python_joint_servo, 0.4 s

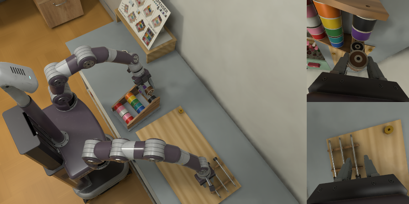R joints 40 59 -6 79 -20 29 -112, 482 -595 100, 15 -35 -93, -99 0 -16, 38. L joints -8 10 50 71 48 46 -110, 495 8 188, 13 -56 -82, 99 12 7, 55. Torso joints 642. Base. Camera 86 -603 1548, 26 35 -90, 83 -55 2
right.servo_j([0.704, 1.026, -0.102, 1.386, -0.350, 0.503, -1.960])
right.gripper.move(0.038)
left.servo_j([-0.135, 0.168, 0.873, 1.241, 0.832, 0.812, -1.916])
left.gripper.move(0.055)
torso.move(0.642)
base.move(0.000, 0.000, 0.000)

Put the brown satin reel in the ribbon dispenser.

left.servo_j([-0.128, 0.221, 0.945, 1.206, 0.922, 0.756, -2.040])
left.gripper.move(0.046)
